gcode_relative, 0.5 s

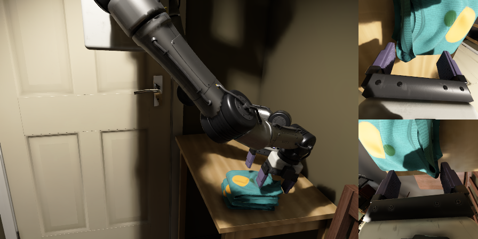R 460 -42 874, -30 4 -95, 94 20 -29, 81. L 435 66 874, -27 -14 -95, -95 -15 29, 85. Base. Camera 265 -948 1438, -11 92 -37, 99 13 2

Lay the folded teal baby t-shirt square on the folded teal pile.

T1 G91 G1 X-3.1 Y2.9 Z0.2 A6.5 B-7.6 C-1.5 S84.8
T2 G91 G1 X-0.3 Y-6.6 Z0.5 A-4.0 B-9.6 C1.8 S84.8
